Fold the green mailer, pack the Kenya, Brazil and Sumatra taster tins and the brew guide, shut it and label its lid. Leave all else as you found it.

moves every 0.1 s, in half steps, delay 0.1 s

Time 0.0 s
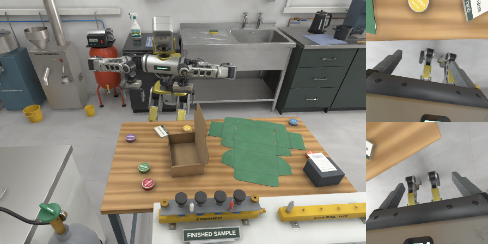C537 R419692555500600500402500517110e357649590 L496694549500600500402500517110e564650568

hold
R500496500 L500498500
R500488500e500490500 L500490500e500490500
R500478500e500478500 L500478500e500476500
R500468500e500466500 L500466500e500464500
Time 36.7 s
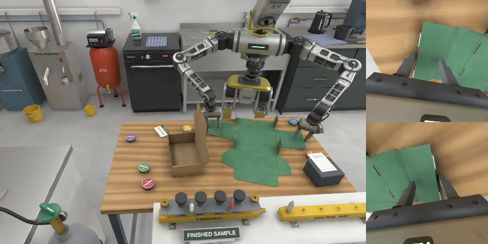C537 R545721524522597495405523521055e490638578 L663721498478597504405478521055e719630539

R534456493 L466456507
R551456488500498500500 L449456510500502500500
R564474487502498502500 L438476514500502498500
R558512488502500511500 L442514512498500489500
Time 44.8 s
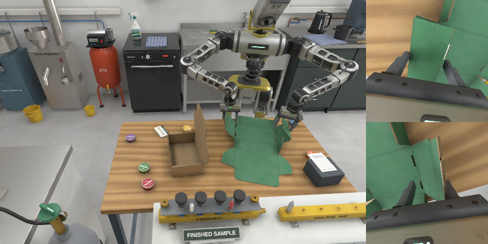C537 R563704520514599496403515521055e497634565 L641704503486599503403485521080e713626531

R474420505e476456517 L526420495
R498422500e492458498 L502422498500500498500
R513436497502500502500 L487436501501500496500
R513464497 L487464503
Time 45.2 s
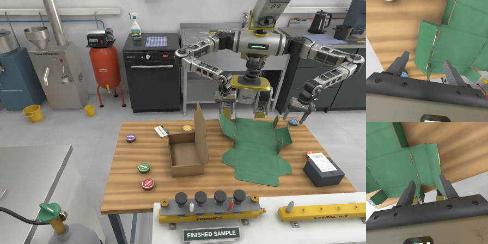C537 R559688521515599496403515521055e495626566 L645688502485599503403485521080e716620534

L496488501500500498500
R500500500
hold
R501500504500492502523 L496502499498508500515
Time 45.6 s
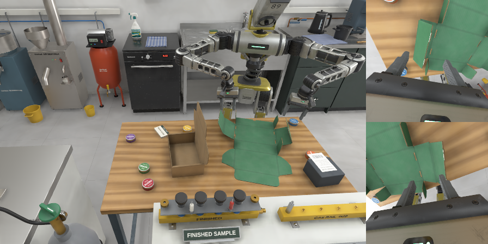C537 R561685520514599497403514521055e495626565 L644684502486599503403486521080e715619533

R511498525498456508500 L481500502495542495500
R520496549497416514500 L466498505494578491500e459492463
R527496559497396516500 L456498505492596488500e450490457
R530496560497392514500 L450502506490600490500e444494457
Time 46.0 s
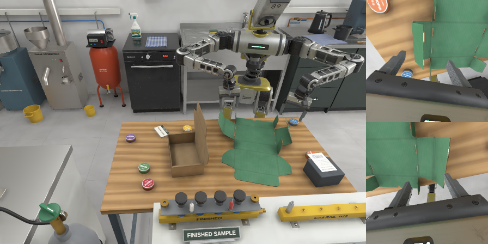C537 R563684527508600500402508480078e497624563 L639684503492600504418491556095e708618527

R539500559498392512500 L437508507491600492500e432498455
R549508557498394508500 L422516510493598492500
R560530555502398502500e541508460 L405526515495586495500
R563554550507408497500 L394538519498574500500
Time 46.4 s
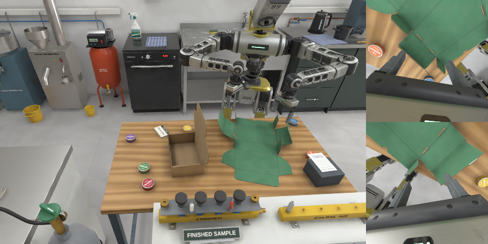C537 R573686540500600500445500416078e504625555 L625687505500600501476499597095e691619517

R544588534516440493500 L394552519500562502500
R519608518522476492500 L404568519500550502500
R503576507517496495500 L423586515500530500500
L447594511500514500500
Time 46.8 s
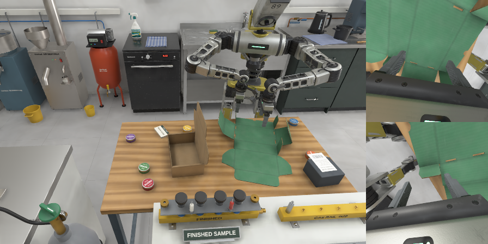C537 R580704546502599513479513403078e510635553 L603699508500600500518500598095e671628513

L474564507
R500498500 L491524502
R500500500
hold
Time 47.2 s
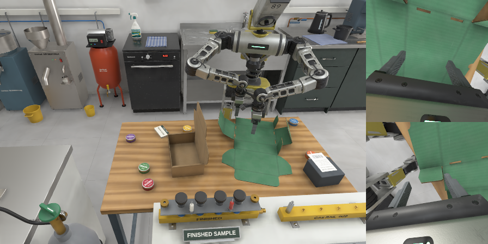C537 R580705546503599514479514403078e510635553 L598710510500600500522500598095e666633513

hold
hold
R500536498507500497500 L500544500e493518505
R499570496513500497500 L500584498e484538509
R497562495511500498500 L500582500
